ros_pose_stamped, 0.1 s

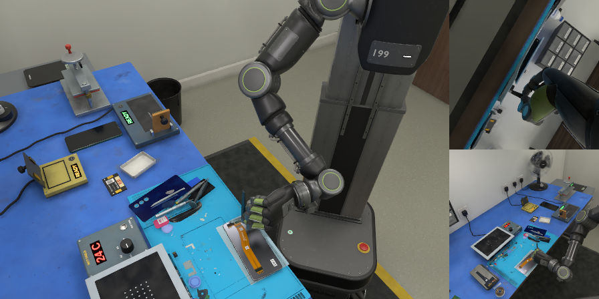R 428 -277 811, -4 -98 -20, 99 -7 12, 0, tips 17 42 97, 23 56 96, 7 50 61, -12 48 55, -26 45 51. Camera 934 -178 1502, -70 -19 -69, -26 97 -1
pose: {position: {x: 0.4283, y: -0.2774, z: 0.8108}, orientation: {x: 0.591, y: 0.500, z: -0.430, w: 0.465}}
gripper: {position: 0.0000}
thumb: {thumb_x: 0.0175, thumb_y: 0.0424, thumb_z: 0.0974}
index: {index_x: 0.0226, index_y: 0.0561, index_z: 0.0959}
middle: {middle_x: 0.0069, middle_y: 0.0503, middle_z: 0.0610}
ring: {ring_x: -0.0123, ring_y: 0.0481, ring_z: 0.0553}
little: {little_x: -0.0264, little_y: 0.0455, little_z: 0.0511}

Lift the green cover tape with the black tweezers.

pose: {position: {x: 0.4273, y: -0.2768, z: 0.8090}, orientation: {x: 0.609, y: 0.469, z: -0.444, w: 0.461}}
thumb: {thumb_x: 0.0214, thumb_y: 0.0569, thumb_z: 0.0876}
index: {index_x: 0.0256, index_y: 0.0422, index_z: 0.0840}
middle: {middle_x: 0.0069, middle_y: 0.0503, middle_z: 0.0614}
ring: {ring_x: -0.0124, ring_y: 0.0482, ring_z: 0.0559}
little: {little_x: -0.0262, little_y: 0.0455, little_z: 0.0516}
